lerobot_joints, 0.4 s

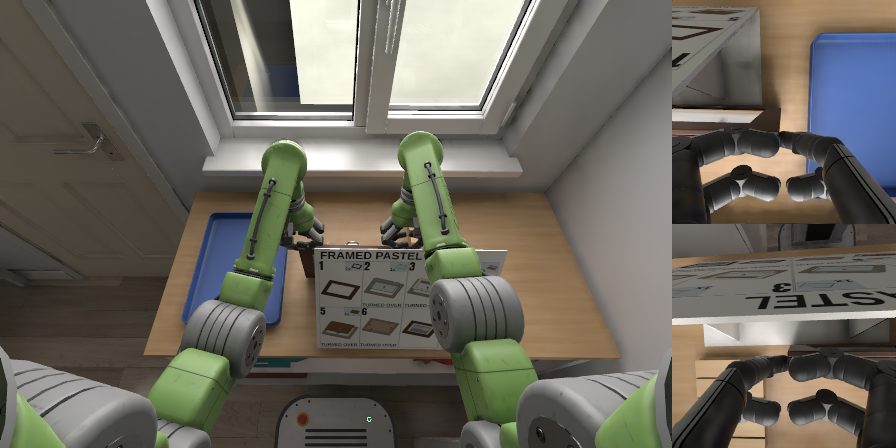R joints -4 -5 82 20 60 -150 -23, 473 -174 198, -29 -4 -96, 2 100 -5, 0, tips 0 -1 147, 18 11 108, -18 11 108, -18 -12 108. L joints -14 -6 62 54 72 -160 -7, 480 95 198, -13 1 -99, 3 100 1, 0, tips 0 0 147, 18 -11 108, -18 -11 108, -18 11 108. Torso joints 825. Base. Head 0 56. Camera 105 0 859, 55 0 -83, 0 -100 0
{"right_j1.pos": -4.3, "right_j2.pos": -5.2, "right_j3.pos": 82.0, "right_j4.pos": 19.9, "right_j5.pos": 60.3, "right_j6.pos": -149.7, "right_j7.pos": -23.0, "right_grip.pos": 0, "right_thumb_x.pos": -0.2, "right_thumb_y.pos": -1.0, "right_thumb_z.pos": 146.6, "right_index_x.pos": 18.4, "right_index_y.pos": 11.2, "right_index_z.pos": 108.1, "right_middle_x.pos": -18.4, "right_middle_y.pos": 10.9, "right_middle_z.pos": 108.2, "right_ring_x.pos": -18.4, "right_ring_y.pos": -11.5, "right_ring_z.pos": 108.0, "left_j1.pos": -13.7, "left_j2.pos": -5.7, "left_j3.pos": 61.7, "left_j4.pos": 53.8, "left_j5.pos": 71.7, "left_j6.pos": -159.7, "left_j7.pos": -7.2, "left_grip.pos": 0, "left_thumb_x.pos": -0.2, "left_thumb_y.pos": 0.0, "left_thumb_z.pos": 146.6, "left_index_x.pos": 18.4, "left_index_y.pos": -11.1, "left_index_z.pos": 108.0, "left_middle_x.pos": -18.4, "left_middle_y.pos": -10.8, "left_middle_z.pos": 108.3, "left_ring_x.pos": -18.4, "left_ring_y.pos": 10.8, "left_ring_z.pos": 108.3, "t1.pos": 824.7, "forward.pos": 0.0, "left.pos": 0.0, "turn_left.pos": 0.0, "pan.pos": 0.0, "tilt.pos": 56.2}

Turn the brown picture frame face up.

{"right_j1.pos": -4.6, "right_j2.pos": -1.2, "right_j3.pos": 77.8, "right_j4.pos": 21.0, "right_j5.pos": 58.8, "right_j6.pos": -147.4, "right_j7.pos": -24.5, "right_grip.pos": 0, "right_thumb_x.pos": 1.8, "right_thumb_y.pos": 21.6, "right_thumb_z.pos": 133.9, "right_index_x.pos": 18.4, "right_index_y.pos": 11.5, "right_index_z.pos": 108.6, "right_middle_x.pos": -18.4, "right_middle_y.pos": 11.3, "right_middle_z.pos": 108.7, "right_ring_x.pos": -18.4, "right_ring_y.pos": -11.6, "right_ring_z.pos": 107.9, "left_j1.pos": -13.6, "left_j2.pos": -1.9, "left_j3.pos": 59.2, "left_j4.pos": 52.3, "left_j5.pos": 67.5, "left_j6.pos": -154.3, "left_j7.pos": -12.0, "left_grip.pos": 0, "left_thumb_x.pos": 1.8, "left_thumb_y.pos": -20.2, "left_thumb_z.pos": 134.7, "left_index_x.pos": 18.4, "left_index_y.pos": -11.8, "left_index_z.pos": 108.5, "left_middle_x.pos": -18.4, "left_middle_y.pos": -10.9, "left_middle_z.pos": 108.3, "left_ring_x.pos": -18.4, "left_ring_y.pos": 10.9, "left_ring_z.pos": 108.2, "t1.pos": 823.2, "forward.pos": 0.1, "left.pos": 0.0, "turn_left.pos": 0.0, "pan.pos": 0.0, "tilt.pos": 56.2}
